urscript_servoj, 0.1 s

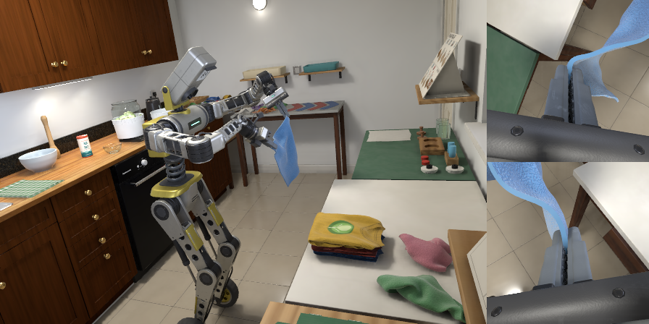R joints 86 29 -85 117 56 -58 26, 453 52 1047, 48 56 -67, 86 -43 26, 3. L joints 93 60 -65 114 86 -86 -29, 477 217 1148, 50 -22 -84, -86 -18 -47, 3. Torso joints 430. Base. Camera 953 -1423 1501, -39 87 -31, 92 36 -14
servoj([1.5064, 0.5101, -1.4872, 2.0380, 0.9719, -1.0081, 0.4558]) # right
rq_move(249) # right
servoj([1.6261, 1.0460, -1.1410, 1.9863, 1.4937, -1.4987, -0.5007]) # left
rq_move(249) # left
set_torso([0.430])
set_base([0.000, 0.000, 0.0000])

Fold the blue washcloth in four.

servoj([1.5855, 0.5149, -1.4819, 2.0005, 1.1849, -1.0440, 0.2710]) # right
rq_move(255) # right
servoj([1.5764, 1.1041, -1.1164, 1.9731, 1.6049, -1.4578, -0.6013]) # left
rq_move(253) # left
set_base([0.000, 0.000, 0.0002])
